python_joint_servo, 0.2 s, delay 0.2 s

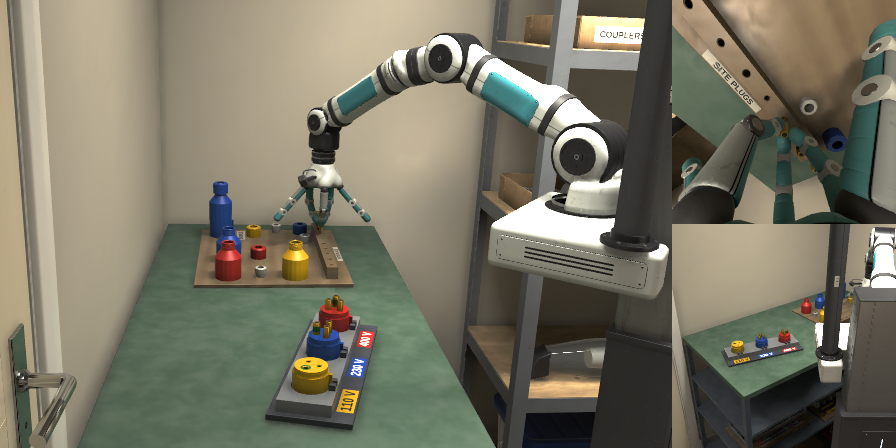R joints 10 59 63 0 58 39, 739 -120 76, 0 0 -100, 65 -76 0, 9, tips 0 -12 147, 113 -37 129, 8 11 147, -7 10 147, -113 -37 129. Torso joints 728. Base. Camera -265 1391 581, 51 -81 -27, -84 -55 4
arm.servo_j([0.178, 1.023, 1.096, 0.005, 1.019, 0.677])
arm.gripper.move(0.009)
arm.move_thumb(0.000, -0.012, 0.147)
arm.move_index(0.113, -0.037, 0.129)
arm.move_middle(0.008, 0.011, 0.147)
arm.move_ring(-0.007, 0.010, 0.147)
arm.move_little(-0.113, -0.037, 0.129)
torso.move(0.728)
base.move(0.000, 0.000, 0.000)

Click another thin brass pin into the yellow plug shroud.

arm.servo_j([0.178, 1.023, 1.095, 0.005, 1.020, 0.677])
arm.gripper.move(0.016)
arm.move_thumb(0.000, 0.021, 0.119)
arm.move_index(0.108, -0.035, 0.134)
arm.move_middle(-0.010, -0.014, 0.123)
arm.move_ring(0.012, -0.016, 0.122)
arm.move_little(-0.107, -0.035, 0.134)
